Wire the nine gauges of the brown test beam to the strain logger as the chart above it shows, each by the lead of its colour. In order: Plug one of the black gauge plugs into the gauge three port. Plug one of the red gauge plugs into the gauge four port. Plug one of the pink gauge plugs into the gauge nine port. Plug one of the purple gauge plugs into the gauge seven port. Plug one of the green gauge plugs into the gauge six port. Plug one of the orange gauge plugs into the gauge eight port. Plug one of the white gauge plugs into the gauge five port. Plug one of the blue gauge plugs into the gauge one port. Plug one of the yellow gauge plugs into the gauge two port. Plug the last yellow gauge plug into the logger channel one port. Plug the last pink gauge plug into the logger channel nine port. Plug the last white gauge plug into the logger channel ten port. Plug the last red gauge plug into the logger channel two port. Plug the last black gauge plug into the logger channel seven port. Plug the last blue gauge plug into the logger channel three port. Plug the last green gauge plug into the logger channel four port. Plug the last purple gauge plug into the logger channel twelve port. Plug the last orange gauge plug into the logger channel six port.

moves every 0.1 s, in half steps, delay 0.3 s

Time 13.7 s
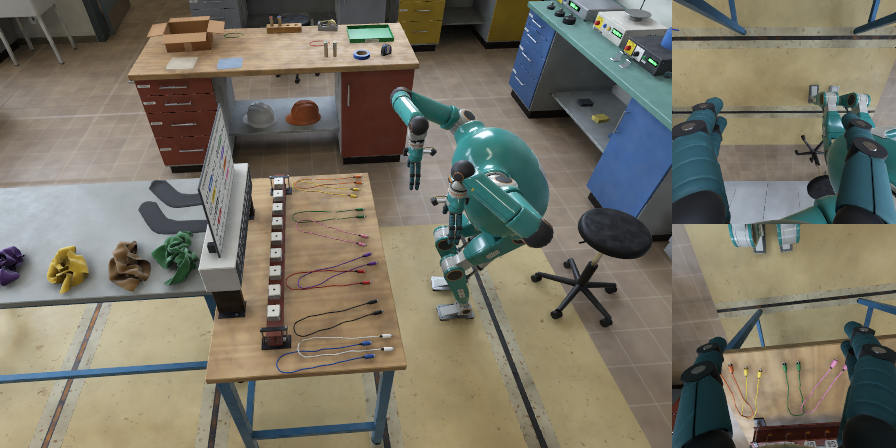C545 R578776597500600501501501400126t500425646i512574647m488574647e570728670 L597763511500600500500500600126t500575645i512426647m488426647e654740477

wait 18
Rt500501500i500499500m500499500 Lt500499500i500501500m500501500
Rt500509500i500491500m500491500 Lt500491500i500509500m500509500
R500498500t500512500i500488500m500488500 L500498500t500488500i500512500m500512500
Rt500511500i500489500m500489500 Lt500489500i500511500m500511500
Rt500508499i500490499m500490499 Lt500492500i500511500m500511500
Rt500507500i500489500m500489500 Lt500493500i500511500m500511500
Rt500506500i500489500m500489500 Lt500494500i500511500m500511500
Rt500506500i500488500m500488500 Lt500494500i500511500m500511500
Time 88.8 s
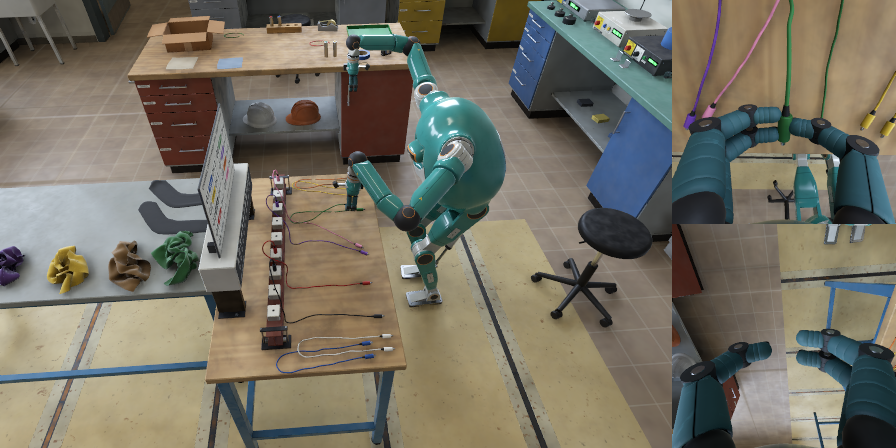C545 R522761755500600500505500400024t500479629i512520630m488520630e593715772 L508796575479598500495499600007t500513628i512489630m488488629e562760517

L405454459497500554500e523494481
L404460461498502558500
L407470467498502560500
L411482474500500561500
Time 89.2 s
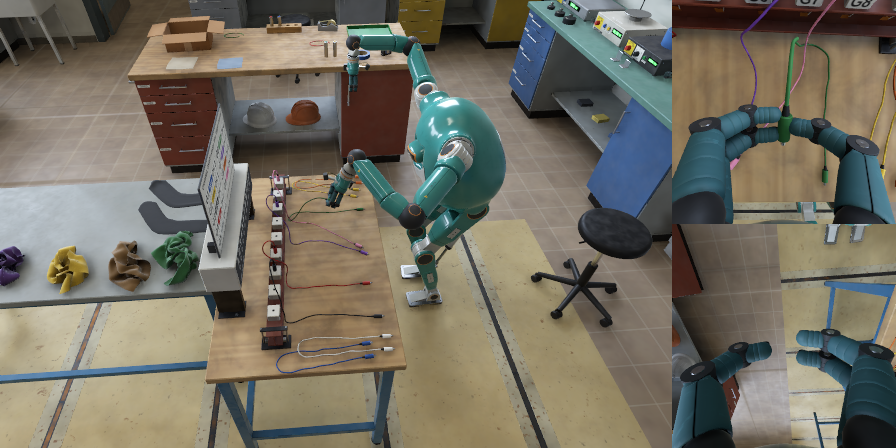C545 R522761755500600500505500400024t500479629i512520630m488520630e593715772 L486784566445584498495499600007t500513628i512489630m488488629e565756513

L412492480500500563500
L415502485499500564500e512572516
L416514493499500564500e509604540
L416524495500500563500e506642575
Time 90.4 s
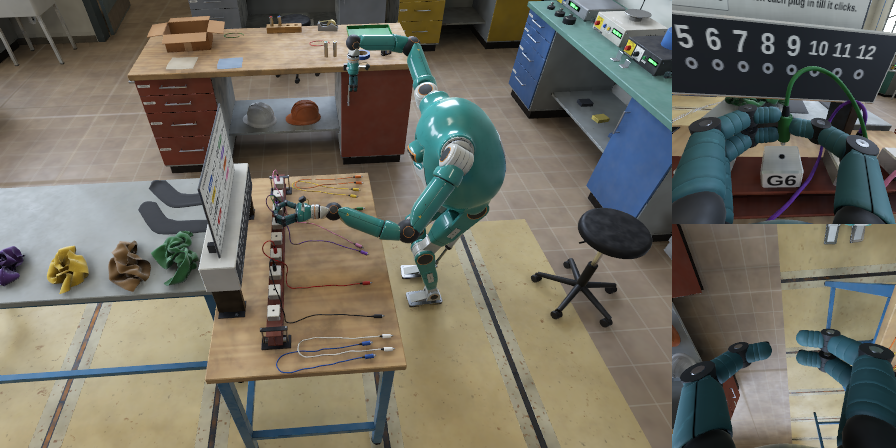C545 R522761755500600500505500400024t500479629i512520630m488520630e593715772 L437786552400499498498497600007t500513628i512489630m488488629e568797536

L500502500
hold
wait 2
L500508502
L502514502500500498500
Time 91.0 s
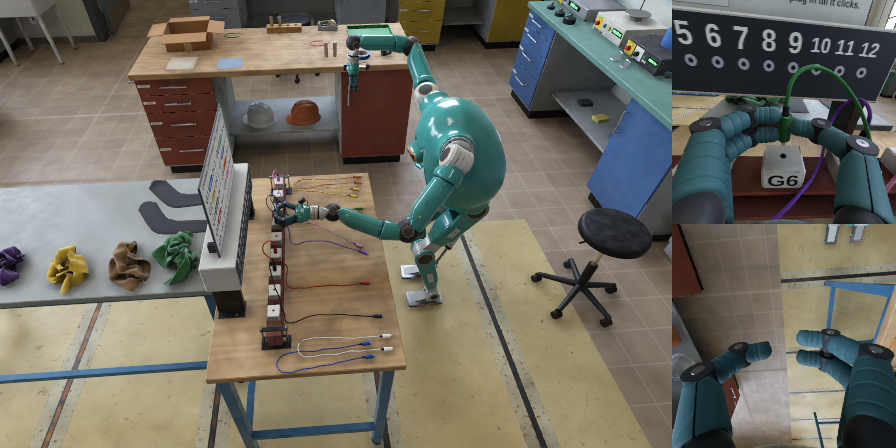C545 R522761755500600500505500400024t500479629i512520630m488520630e593715772 L437786552400499498498497600007t500513628i512489630m488489630e568797537

L502516500
L500514500
L500514500
L500512500
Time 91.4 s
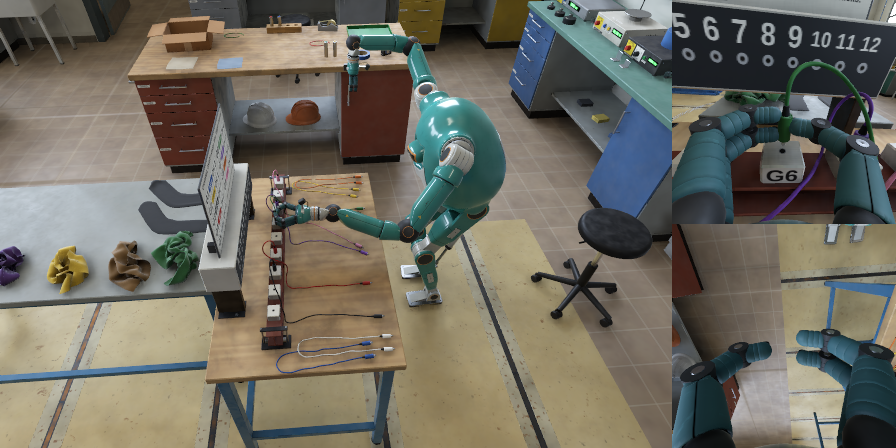C545 R522761755500600500505500400024t500479629i512520630m488520630e593715772 L437789552400500498498497600007t500513628i512489630m488489630e568798538

L498514498
L498516498
L500516498
hold
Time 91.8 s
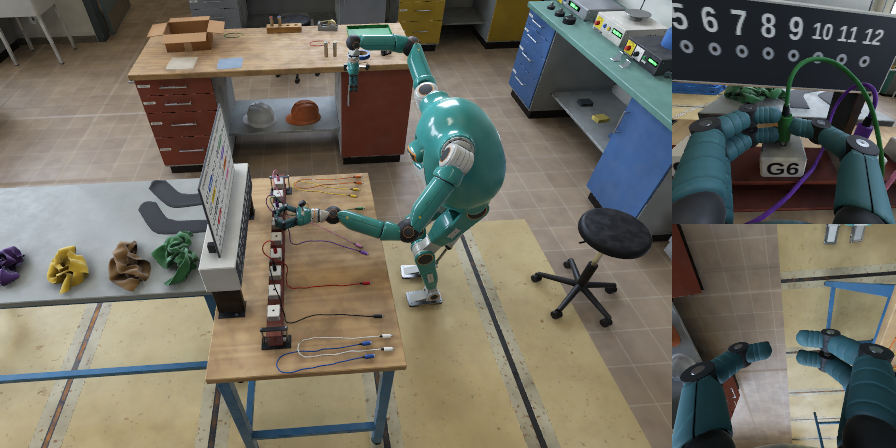C545 R522761755500600500505500400024t500479629i512520630m488520630e593715772 L437791552400499498498497600007t500513628i512489630m488489629e569800540

hold
hold
hold
L499516496
L499522496
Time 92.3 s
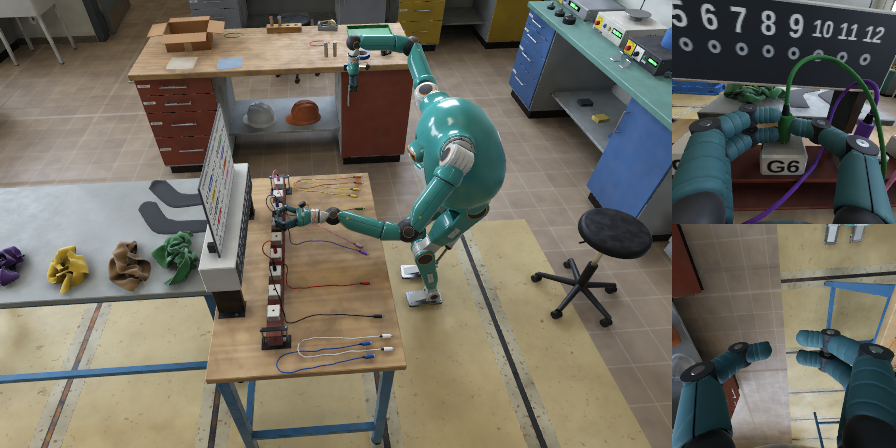C545 R522761755500600500505500400024t500479629i512520630m488520630e593715772 L437791552400499498498497600007t500513628i512489630m488489630e569800540

L499526496
L499528496
L499530496497498496500
L499528496490498497500
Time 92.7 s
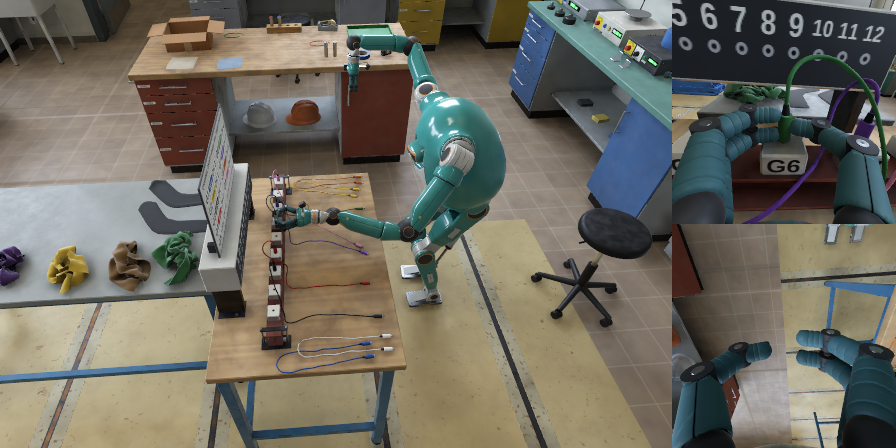C545 R522761755500600500505500400024t500479629i512520630m488520630e593715772 L437792552400499498498497600007t500513628i512489630m488489629e569801541

L499530496488498496500
L499530496486498496500
L499532496488498496500
hold
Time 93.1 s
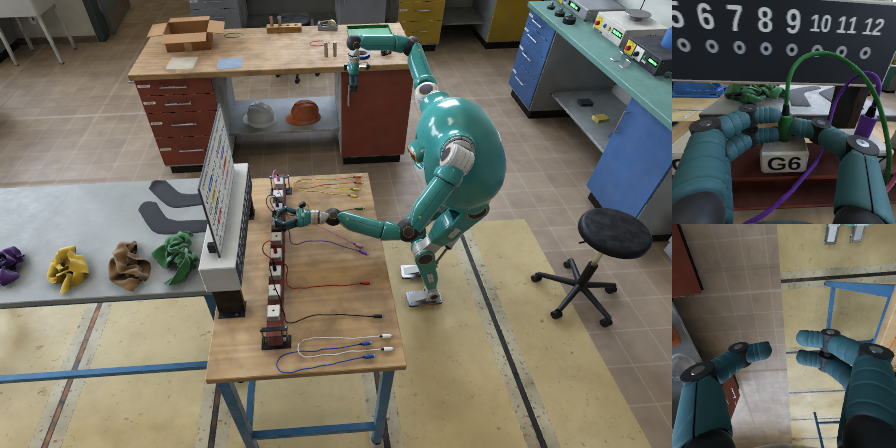C545 R522761755500600500505500400024t500479629i512520630m488520630e593715772 L437793553400499498498503600007t500513628i512489630m488489629e569801541

L499534496
hold
hold
hold
L499536494
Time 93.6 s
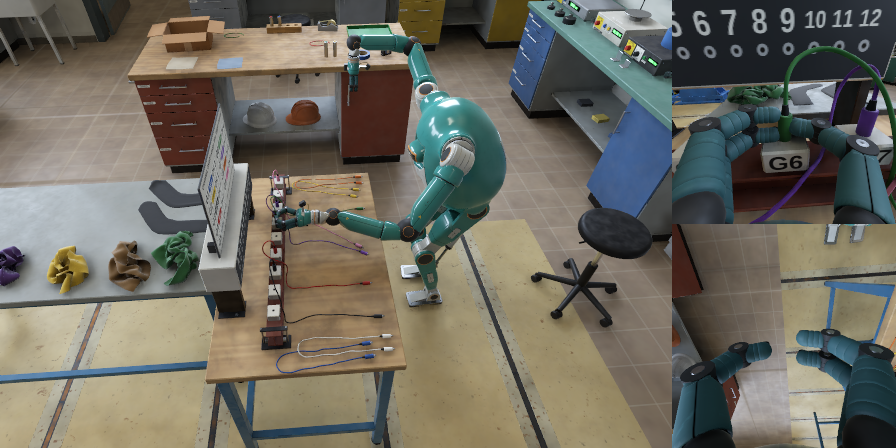C545 R522761755500600500505500400024t500479629i512520630m488520630e593715772 L437793553400499498498508600007t500513628i512489630m488489629e569800541

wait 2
L498502502t500491494i500508496m500508496
L499500506t500501500i500501500m500501500
Lt500502500i500499500m500499500
L501502504t500503500i500498500m500498500
Lt500503500i500497500m500497500
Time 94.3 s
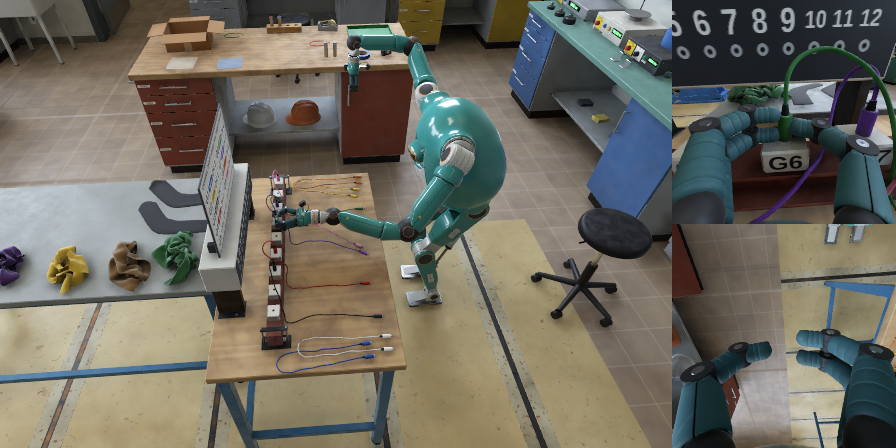C545 R522761755500600500505500400024t500479629i512520630m488520630e593715772 L437793553400501497497508600007t500514628i512489630m488489630e568800540

Lt500506500i500493499m500493499
Li500493500m500493500
Lt500503501i500494500m500493500
Li500498501m500495501
